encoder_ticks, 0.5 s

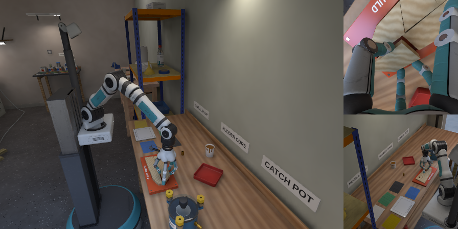R joints 44 41 89 -5 55 -42, 469 -412 61, -10 0 -99, 99 2 -10, 48, tips 0 -33 147, 100 -33 140, 19 26 147, -18 25 147, -98 -32 141. Torso joints 669. Base. Camera 325 -1250 780, 20 89 -40, 98 -22 -1
2543,2512,3055,1992,2675,1571,48,0,-33,147,100,-33,140,19,26,147,-18,25,147,-98,-32,141,669,0,0,2048

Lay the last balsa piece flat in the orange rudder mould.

2538,2532,3043,1978,2681,1588,33,0,-25,145,104,-34,137,18,21,145,-16,20,145,-98,-32,140,669,0,0,2048
